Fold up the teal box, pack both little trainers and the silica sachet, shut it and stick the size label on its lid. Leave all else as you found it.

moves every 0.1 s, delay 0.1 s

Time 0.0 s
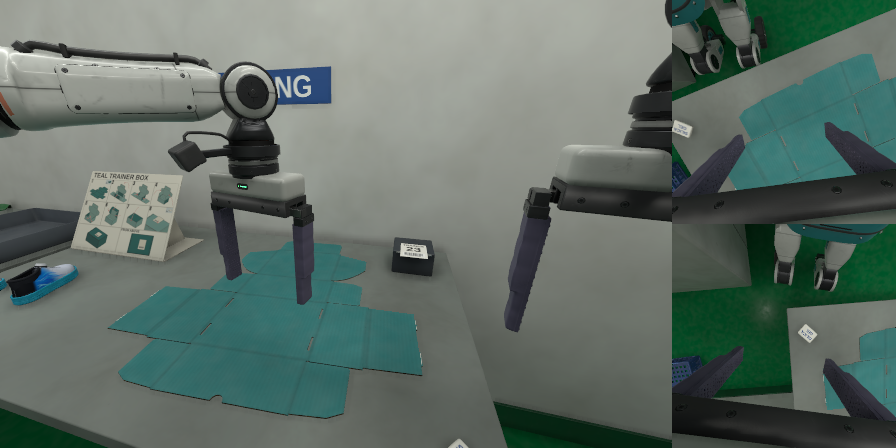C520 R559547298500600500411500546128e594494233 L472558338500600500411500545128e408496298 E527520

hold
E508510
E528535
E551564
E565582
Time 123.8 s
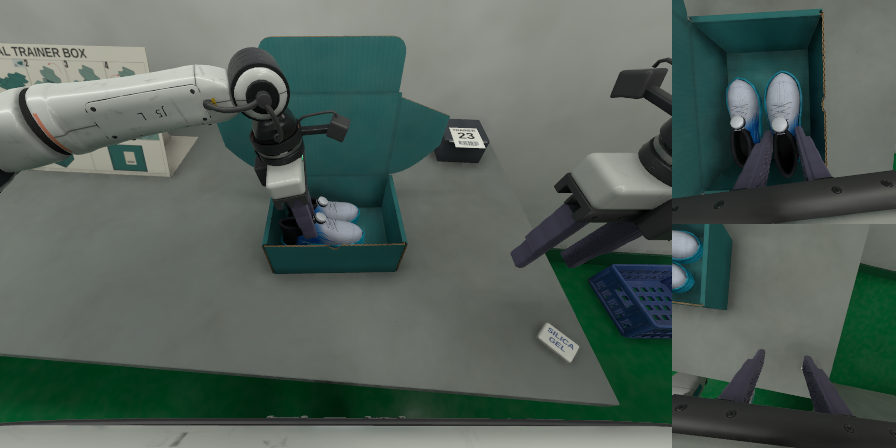C551 R571580299500600509600500501061e632519249 L486604329514599502513500401035e407538298 E500552

L500517500500500500519
L500509500
hold
L500501500
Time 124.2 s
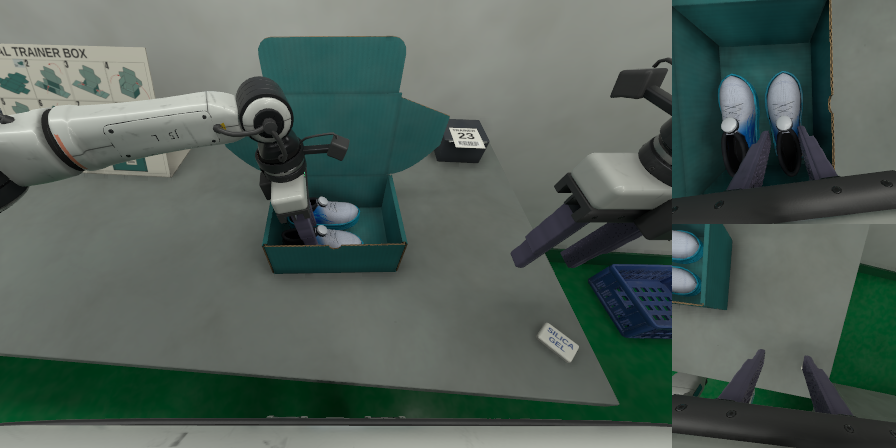C551 R571580299500600509600500501061e632519249 L486608329514599502513500401053e407540298 E500552

hold
hold
hold
R507504495498507500504 L500485500
R513509491497514500508 L499468500
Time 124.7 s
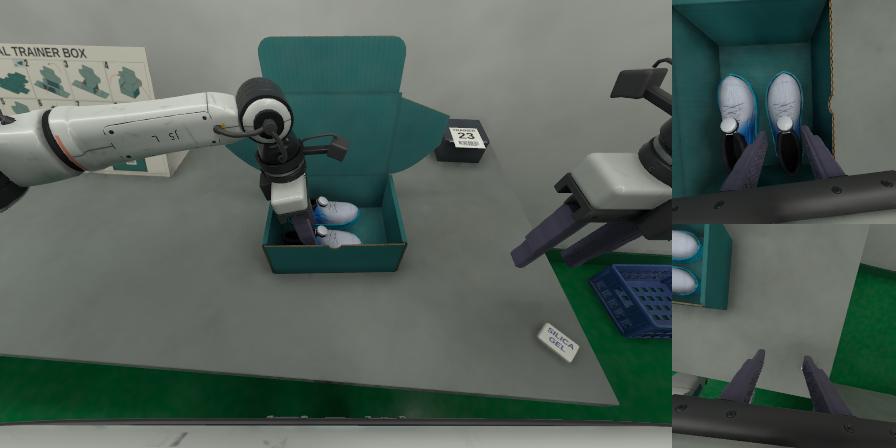C551 R571580298500600509600500499061e632519249 L486608329514599502513500401054e407540297 E500552

R515511488496516501500 L496456498500497500500
R515510488496516501504 L489454494500492501503
R515509489496516501500 L472466486500480501500
R515510489496516501504 L456482478499470501504
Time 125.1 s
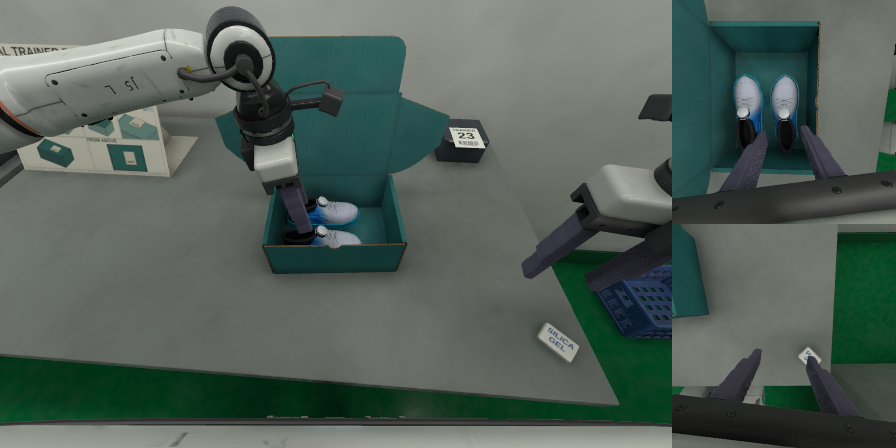C551 R578585294500600503597501475072e634524244 L482589327513599504522501403054e405532297 E500552

R514510489496516501500 L448491474499465501500
R515510488496516501500 L447492474499463501500
R515510489496516502500 L446493473498463501500e459494462
R514510489496516502500 L446493473498463501500e463493459
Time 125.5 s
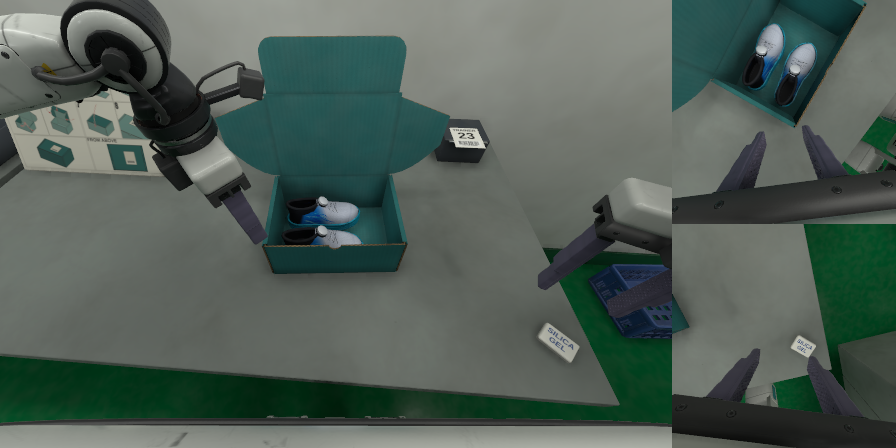C551 R584589289497600497588501452076e636531237 L460585316509599509569500427058e387529284 E500552

R514510489496517502500 L446493472498463501500
R514510489496517502503 L446493472497463501500
R514510489497516502500 L446493472497463501500
R513509491497514502500 L450494474498465501500
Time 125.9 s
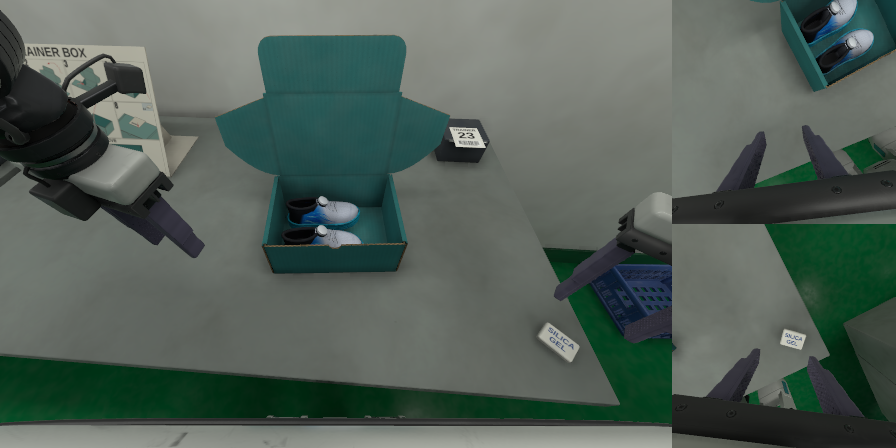C551 R590594284492599493573501432076e637537228 L437581304503599510597499474058e371528264 E500552

R508505494498509501500 L469496484498478501500
R503502498499503500503 L489499495
L498501500
hold
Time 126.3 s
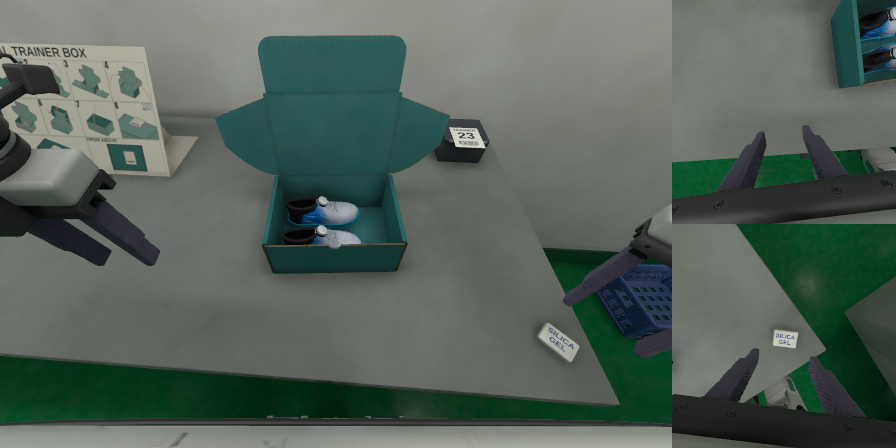C551 R593596282490599491565500424079e636541223 L426580298500600509600500501058e365529251 E500552

hold
hold
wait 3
R500499500
hold
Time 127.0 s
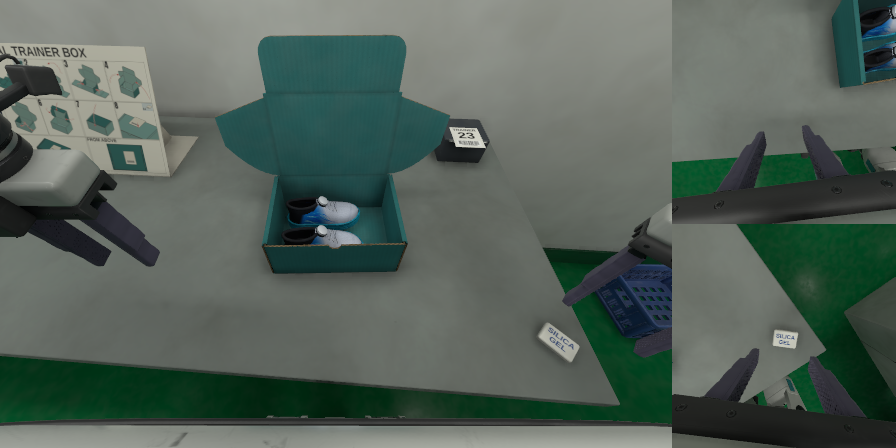C551 R593596282490599491565500424079e636541223 L426580298500600509600500500058e365529251 E500552

R500499500
hold
hold
R500520500
R500540500
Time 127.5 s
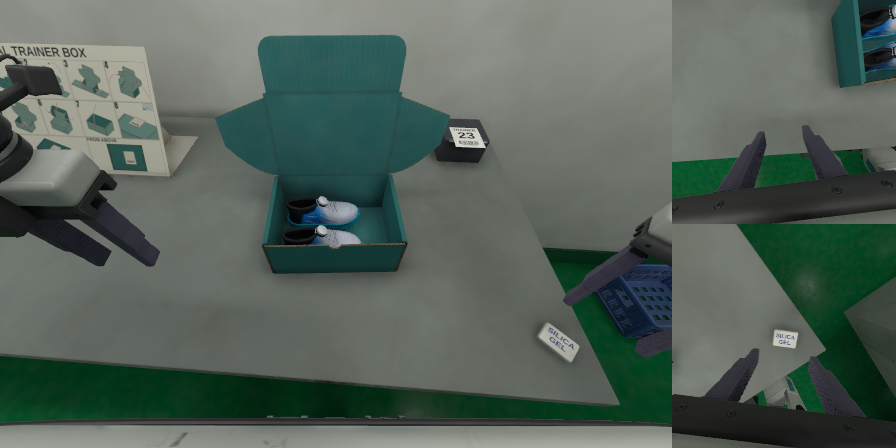C551 R593599282490599491565500424079e637541223 L426580298500600509600500500058e365529251 E500552

R501547500
R501545500500499501497
R501535500501499500496
R501523500501500500500
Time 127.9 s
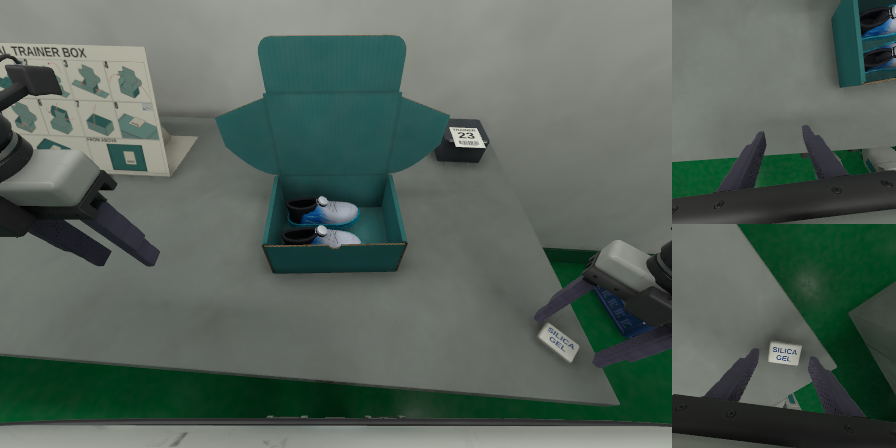C551 R594616282489599490566500425079e636541223 L426580298500600509600500500058e365529251 E500552

R500511500
hold
R500500500500500500497
hold
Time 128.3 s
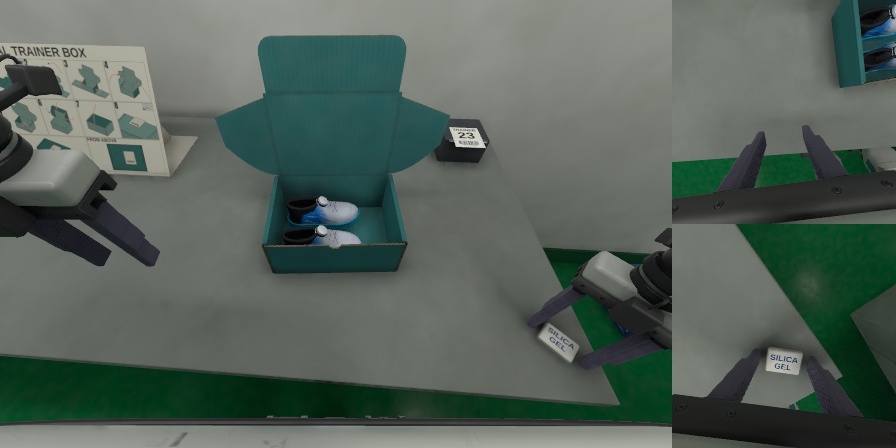C551 R594620282489599491566500425072e637540223 L426580298500600509600500500058e365529251 E500552

R500500500500500500497
hold
R500500500500500500497
hold
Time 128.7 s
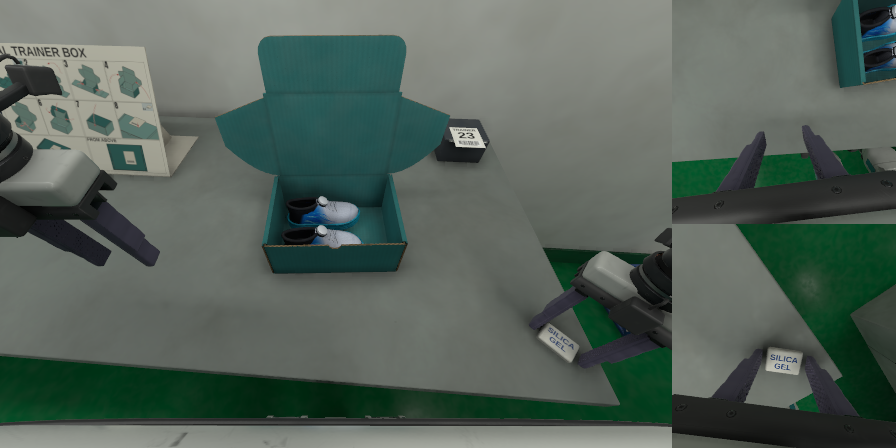C551 R594620282489599491566500425066e637540223 L426580298500600509600500500058e365529251 E500552

R500500500500500500497
hold
R500499500500500500497
hold
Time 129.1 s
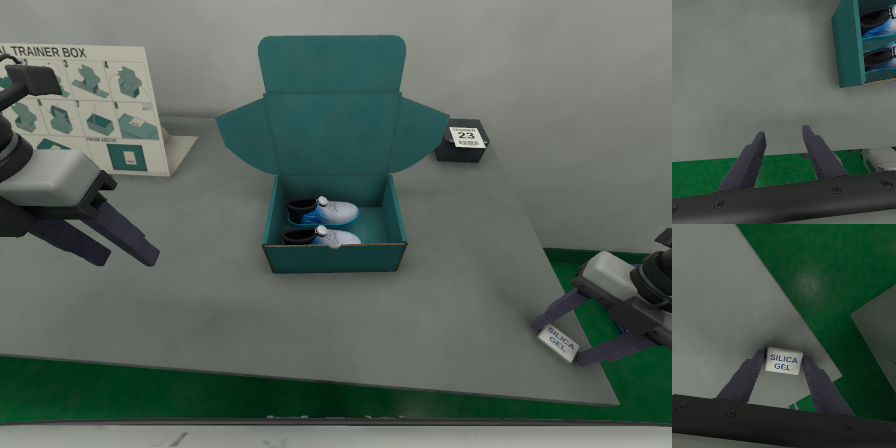C551 R594620282489599491566500425060e637540223 L426580298500600509600500500058e365529251 E500552

R499500500500500500497
hold
R500500500500500500497
hold
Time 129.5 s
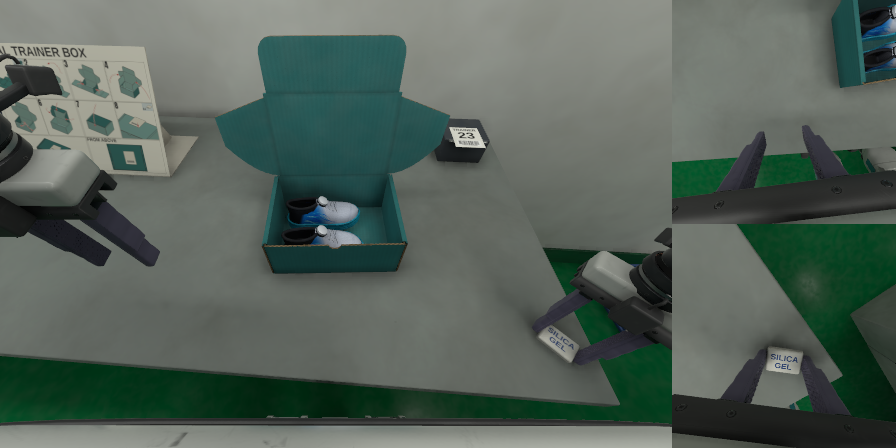C551 R594620282489599491566500425055e637540223 L426580298500600509600500500058e365529251 E500552

R500500500500500500497
hold
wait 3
R500474501500500500497
R499448501500499500496
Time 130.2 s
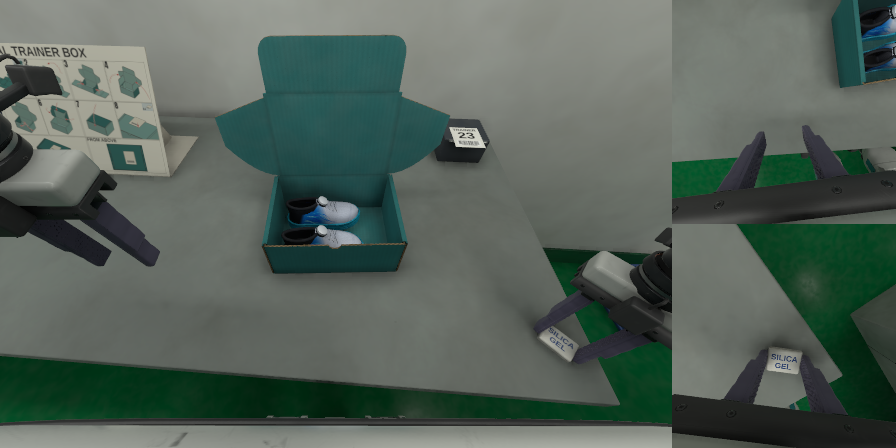C551 R594620282489599491566500425053e637540223 L426580298500600509600500500058e365529251 E500552

R495444503500496500508
R489454507499490500500
R480469515499481500500
R471483522499473500500
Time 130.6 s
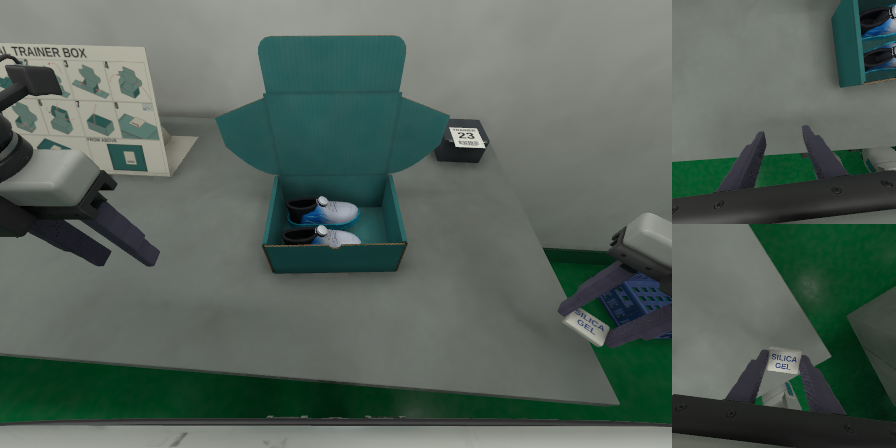C551 R591599284490599491571501430051e637538226 L426580298500600509600500500058e365529251 E500552

R466492526500468500500
R464495528501465501500
R463496528501465501500
R463497528500465501500
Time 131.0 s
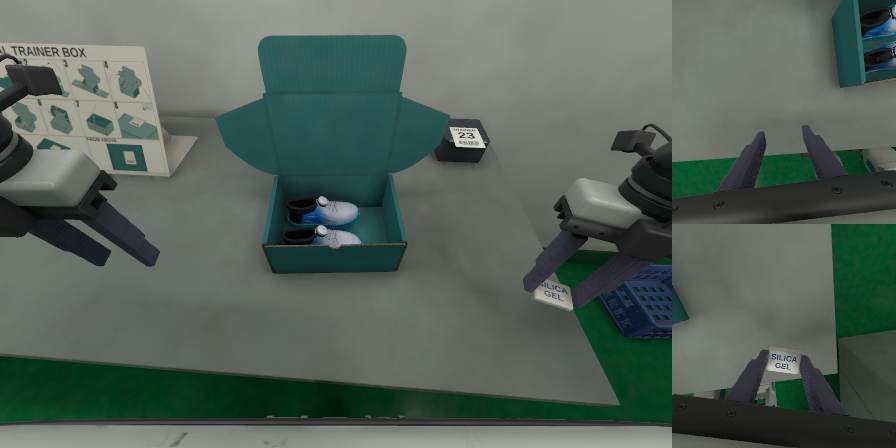C551 R577594294496599487595500469052e633526250 L426580298500600509600500500058e365529251 E500552

R463497529500465501500e470480551
R463497529501466501500e466483547
R463496529501466500500
R463497529501465500500
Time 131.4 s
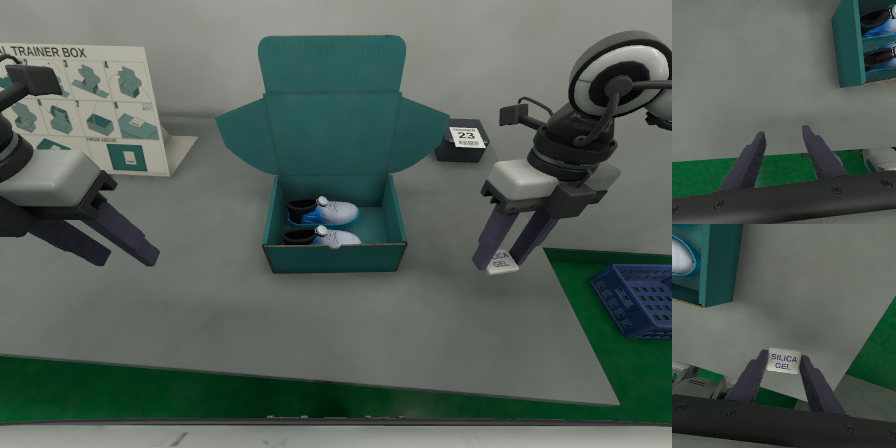C551 R561592306503599486598500522051e620518273 L426580298500600509600500500058e365529251 E500552

R463497529501465501500
R464497529500465501500
R463496530500465501500
R462496530501465501500
